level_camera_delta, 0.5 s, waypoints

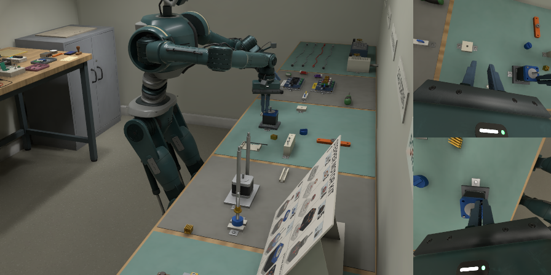R 243 632 1766, 0 100 -1, -100 0 2, 5. L 318 565 1972, 61 74 -28, -42 0 -91, 26. Base. Camera 714, 0 40 92, 100 0 0

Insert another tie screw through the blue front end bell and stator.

R501499500501546499515 L500500500
